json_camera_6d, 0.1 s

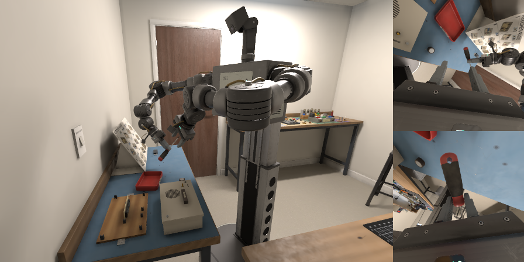R -176 111 1090, 63 77 10, -45 26 86, 26. L -91 42 817, -39 58 71, -46 -80 40, 52. Base. Camera 518, 0 -96 -27
{"right": {"position": [-0.176, 0.111, 1.090], "rotation": [-0.630, 0.590, -0.505, -0.447, 0.256, 0.857], "gripper": 0.026}, "left": {"position": [-0.091, 0.042, 0.817], "rotation": [-0.800, 0.168, -0.576, -0.456, -0.795, 0.400], "gripper": 0.052}, "base": [0.000, 0.000, 0.000]}

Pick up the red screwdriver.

{"right": {"position": [-0.166, 0.109, 1.044], "rotation": [-0.446, 0.356, -0.821, -0.580, 0.585, 0.568], "gripper": 0.000}, "left": {"position": [-0.091, 0.041, 0.818], "rotation": [-0.800, 0.168, -0.576, -0.456, -0.795, 0.400], "gripper": 0.052}, "base": [0.000, 0.000, 0.000]}
